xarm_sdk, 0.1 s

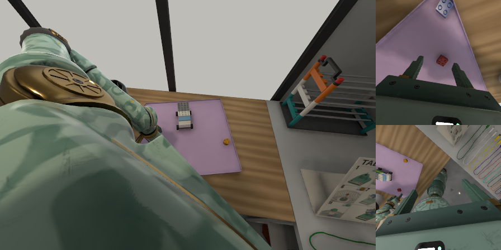R 391 -130 521, -1 0 -100, 0 -100 0, 110. L 170 359 99, 1 1 -100, -12 99 1, 72. Base. Head 47 56. Camera 88 52 684, 38 41 -83, 73 -68 0
right.set_servo_cartesian([390.6, -130.2, 521.3, 179.9, 0.3, 0.0])
right.set_gripper_position(850)
left.set_servo_cartesian([170.0, 359.3, 99.1, 179.4, 0.5, -172.9])
left.set_gripper_position(554)
base.move(0.0, 0.0, 0.0)
head.move(47.3, 56.2)

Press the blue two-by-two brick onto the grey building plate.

right.set_servo_cartesian([390.7, -130.4, 521.2, 179.9, 0.3, 0.0])
left.set_servo_cartesian([117.0, 347.5, 85.8, 179.8, 0.1, -184.4])
base.move(0.1, -0.1, 0.0)
head.move(47.4, 56.2)
